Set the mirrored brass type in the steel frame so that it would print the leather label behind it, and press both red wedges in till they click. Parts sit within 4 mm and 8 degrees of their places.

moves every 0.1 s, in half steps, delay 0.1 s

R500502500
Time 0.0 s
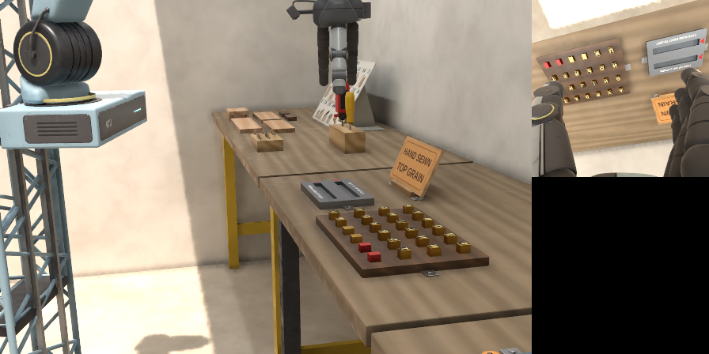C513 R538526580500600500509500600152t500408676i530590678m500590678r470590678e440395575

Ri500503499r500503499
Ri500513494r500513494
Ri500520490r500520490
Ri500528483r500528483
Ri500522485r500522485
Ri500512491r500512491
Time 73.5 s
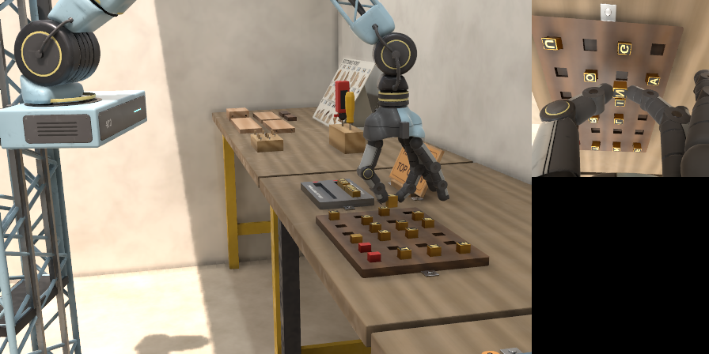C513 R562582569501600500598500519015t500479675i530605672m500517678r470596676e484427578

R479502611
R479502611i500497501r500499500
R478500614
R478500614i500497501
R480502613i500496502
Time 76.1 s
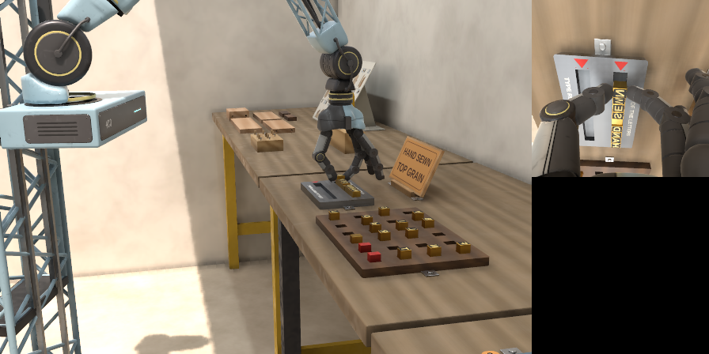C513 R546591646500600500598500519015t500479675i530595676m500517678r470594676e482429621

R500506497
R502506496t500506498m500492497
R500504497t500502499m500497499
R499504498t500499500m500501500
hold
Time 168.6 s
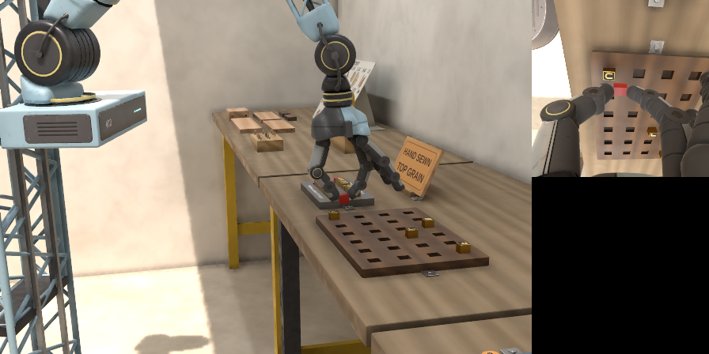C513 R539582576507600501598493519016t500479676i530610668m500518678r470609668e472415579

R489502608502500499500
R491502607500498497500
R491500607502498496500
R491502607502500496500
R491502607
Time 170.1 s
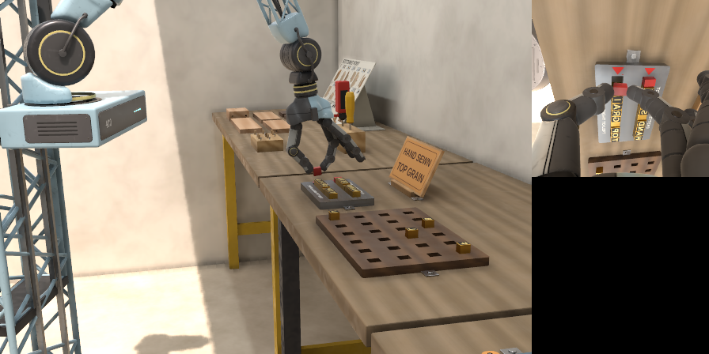C513 R531585647513599502597487518016t500479676i530608669m500518678r470609669e467416626

R500522497
hold
hold
R499502498
hold
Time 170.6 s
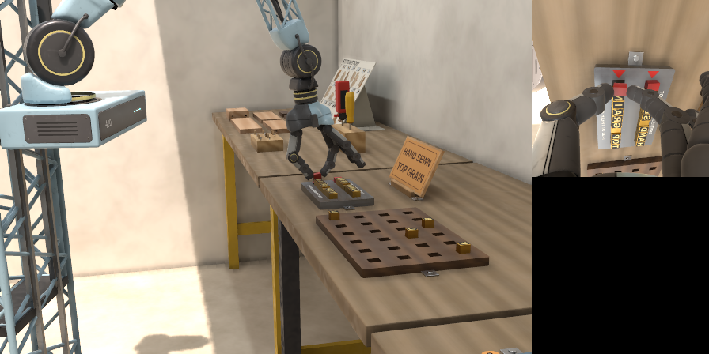C513 R531589647513599503597486518016t500479676i530609668m500518678r470609669e470418627

hold
R500504500
R502508496499500498500
R501510494
R495510496
R494508499500500503500
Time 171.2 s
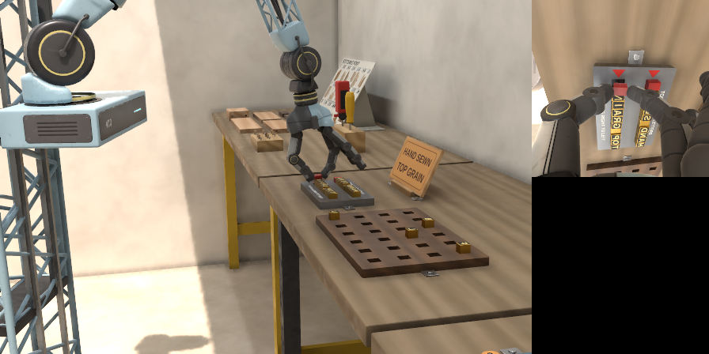C513 R531590646514599502597486518016t500479676i530609668m500518678r470609669e471419628

R500508500499500508500
R506506501498500514500
R507506500496500518500
R507506500496500518500t500502499m500497499
R506506501498500511500t500501500m500499500
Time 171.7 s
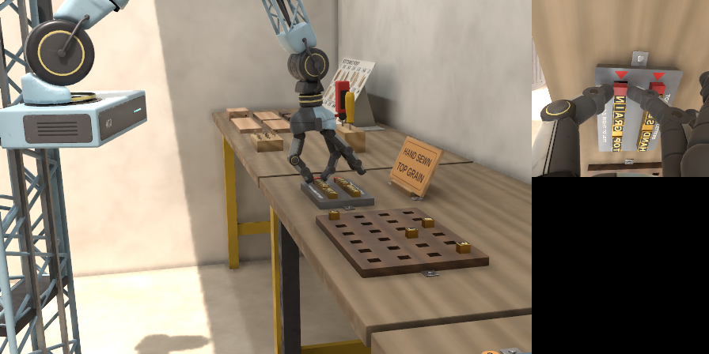C513 R531591646503600500598497519016t500479676i530609668m500518678r470609669e475423627

Rt500499500m500501500
R499502498
Rt500499500m500501500
Rt500498500m500501500
R500502500t500496500m500504500
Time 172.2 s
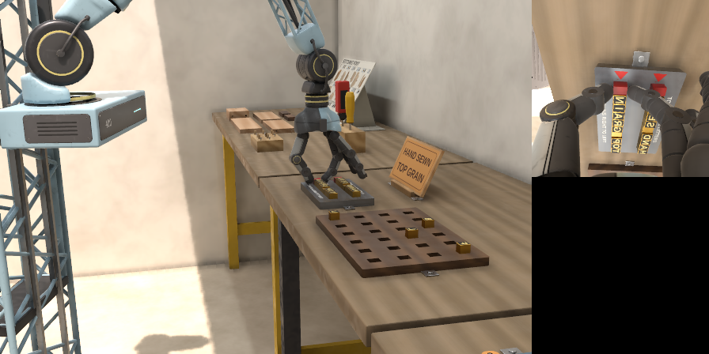C513 R532592646500600500598500519019t500478676i530609668m500520678r470609669e476424626

hold
Ri500507495r500507495
R500500500i500511492r500511492
R500492500i500511492r500512491
R500486500i500509494r500509493
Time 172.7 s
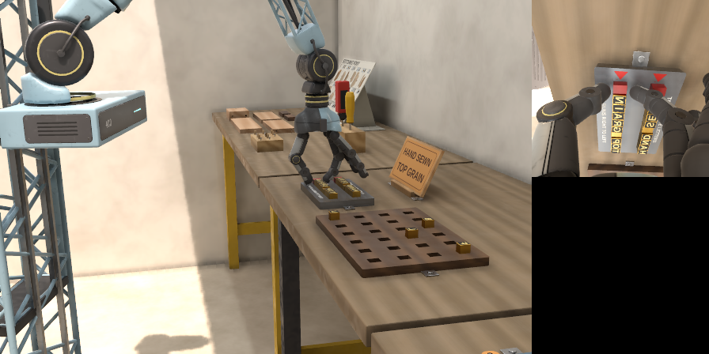C513 R532591646500600500598500519026t500474676i530617663m500524678r470617663e476423626

R500484503i500505496
R499488506i500503498r500503497
hold
Ri500502498
R500502500t500502500m500498500
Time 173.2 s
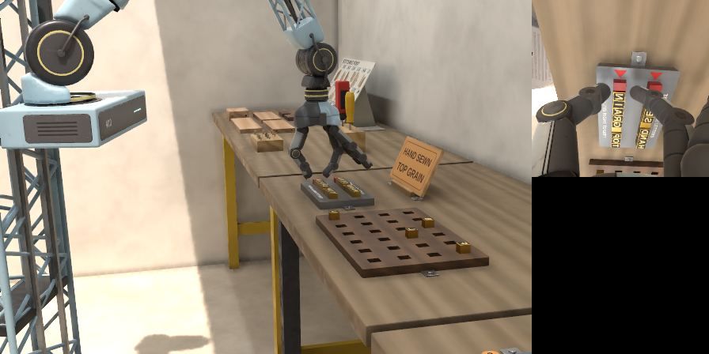C513 R532588647500600500598500519026t500474676i530623658m500524678r470624658e474421626

Rt500505500m500495500
Rt500506500m500494500
Rt500506500m500494500
Rt500506500m500494500
Rt500506500m500494500
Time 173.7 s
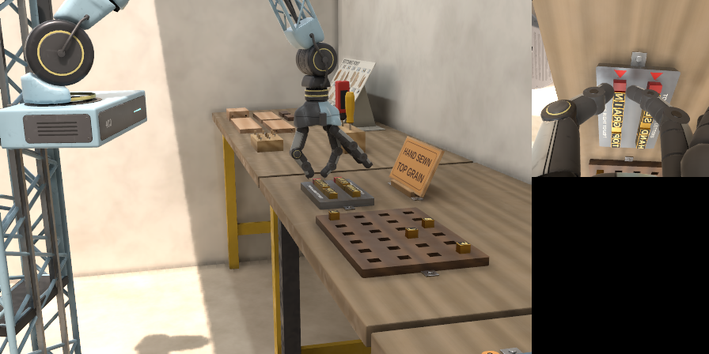C513 R532588647500600500598500519014t500480676i530624657m500517678r470624657e474421626

Rt500506500m500494500
Rt500506500m500494500
Rt500506500m500494500
Rt500506500
Rt500504499i500498501m500494498r500499502
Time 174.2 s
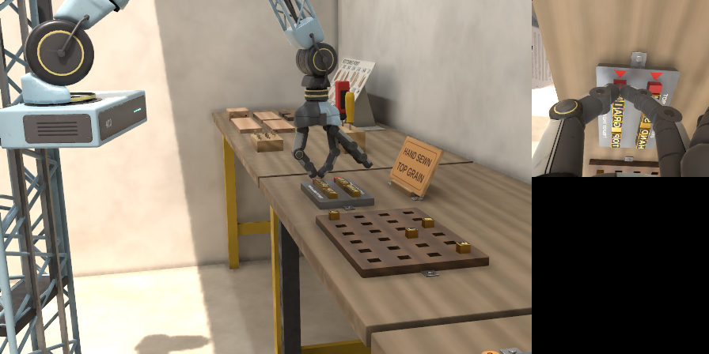C513 R532588647500600500598500519000t500488676i530625657m500509679r470624657e474421626

R500506500t500506498i500493506m500490496r500495504
R500512500t500503498i500493506m500494497r500494505
R500516500i500494505m500494498r500492506
R499520498t500504498i500494504m500494498r500495504
R499524498t500504498i500495503m500495498r500495504
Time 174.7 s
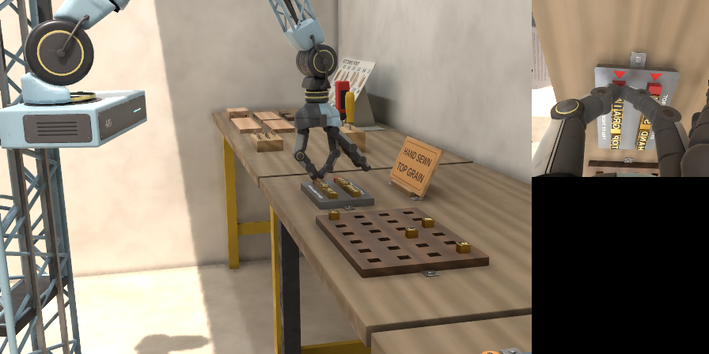C513 R532589647501600500598500519000t500489676i530617663m500508678r470617662e475422626

R496528498t500505498i500496503m500492497r500495504
R496528498t500507497i500493505m500491497r500492505
Ri500492505r500492505
Ri500492505r500492505
Ri500492505r500492505
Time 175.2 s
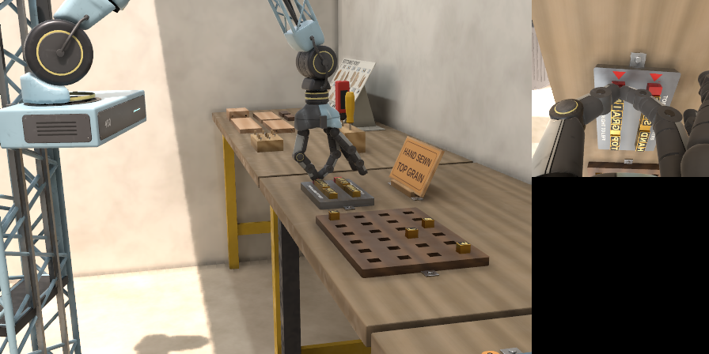C513 R532590647501600500598499519000t500489675i530607670m500507676r470608669e475423626

Ri500492505r500492505
R497512500i500493504r500491504
R497490500
R517482502t500507498r500495502
R545484506i500498500
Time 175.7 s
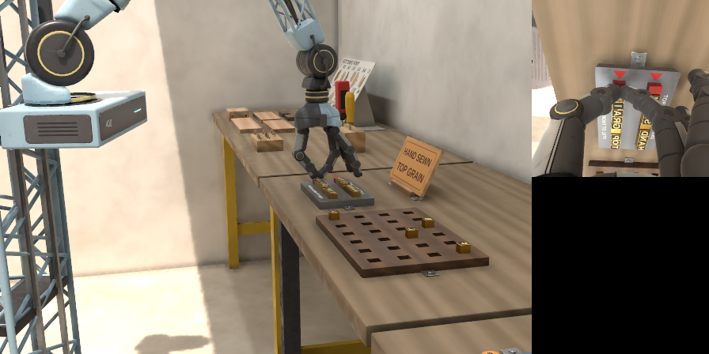C513 R532588647500600500598500519000t500489675i530598675m500507678r470596675e474422626

R562498509
R564508509i500498501
R545512506
R521518502
R503520500i500498501m500491497r500499501
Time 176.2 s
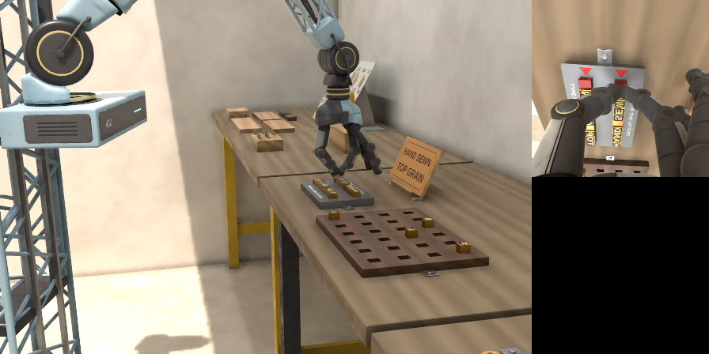C513 R546588650500600499598500519000t500489676i530595676m500508678r470595676e479427626

R500520500t500503499i500504498m500495499r500505498
R497522500t500505498i500509495m500492498r500509496
R497528500t500507498i500506497m500490497r500505497
R497528500t500508497i500500499r500499500
Ri500496502r500496502
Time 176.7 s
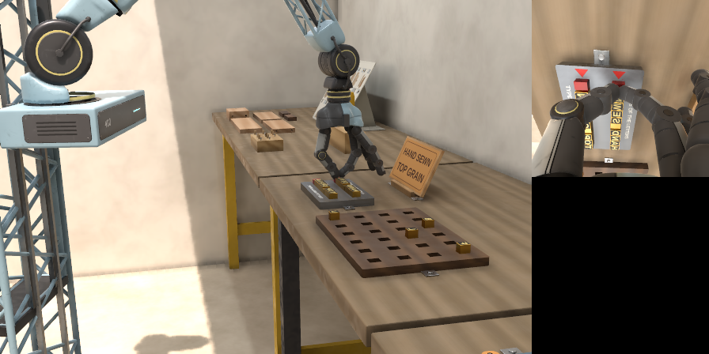C513 R546590650501600500598499519000t500488676i530601673m500506677r470601673e480428627

Ri500495502r500496502
R496528498r500497502
Ri500497501
R496512498r500498501
R496488498i500499501
R489458498t500503498i500504498m500496498r500504498
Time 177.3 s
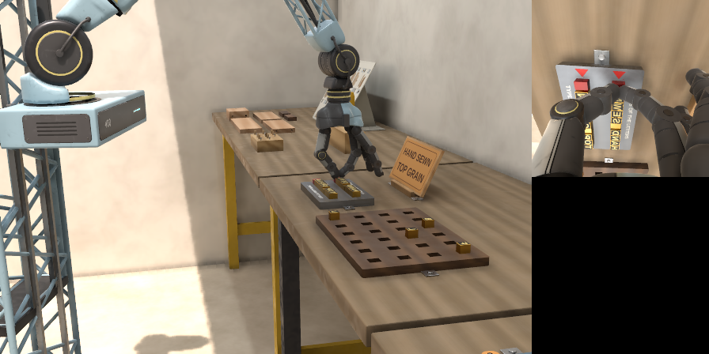C513 R546589650500600500598500519000t500488676i530595676m500507677r470596676e480428626

R479430496t500491500i500517491m500508500r500517491
R474414495t500481500i500521487m500521500r500524485
R476410495t500479500i500517489m500523500r500521486
R480416497i500514490m500517500r500514489
R485426496t500492500m500508500r500508493
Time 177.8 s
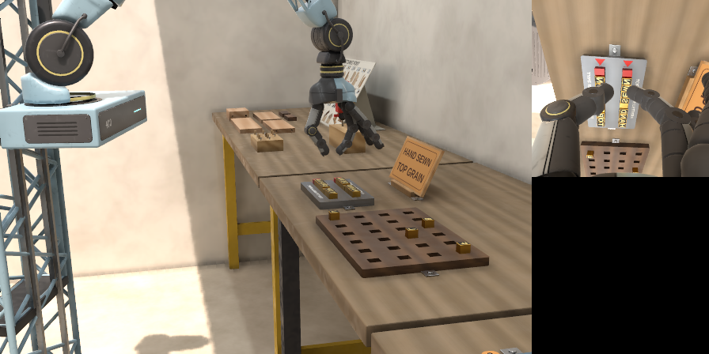C513 R541572649501600500598499519025t500475676i530614665m500523678r470616664e469416623

R490446497i500507495
R493466498i500504497
R494484499
hold
R500502500
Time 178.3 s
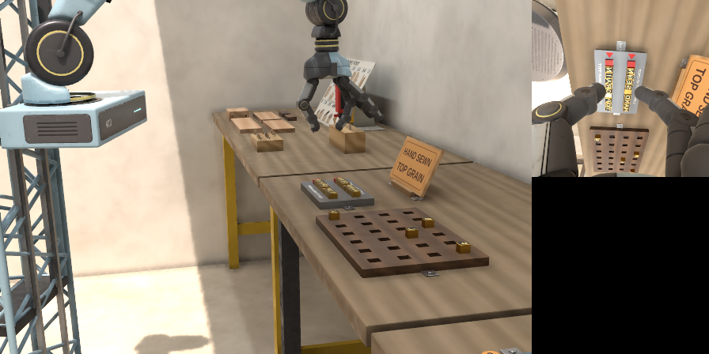C513 R538558648500600500598500519040t500467676i530625657m500531678r470624657e460408620

hold
hold
hold
hold
hold
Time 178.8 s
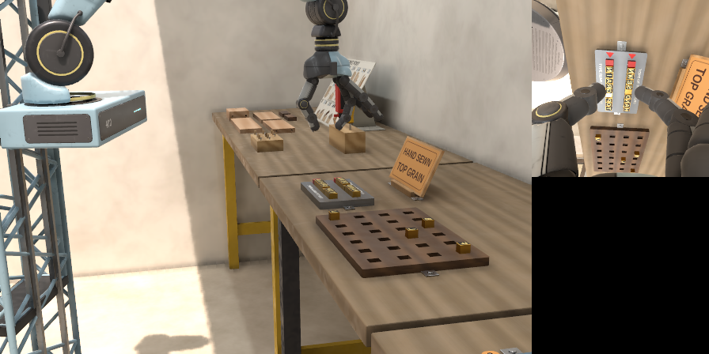C513 R538558648500600500598500519040t500467676i530625657m500531678r470624657e460408620

hold
hold
hold
hold
hold
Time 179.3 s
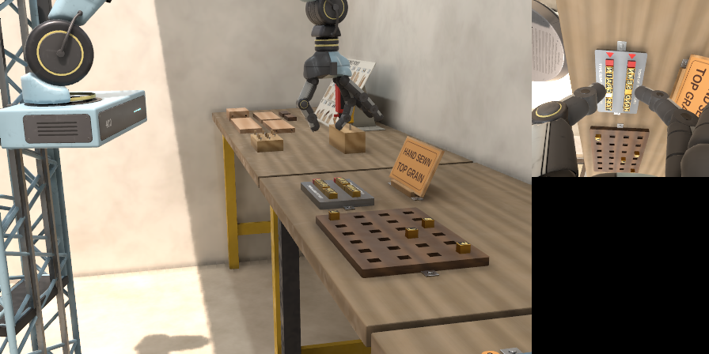C513 R538558648500600500598500519040t500467676i530625657m500531678r470624657e460408620

done
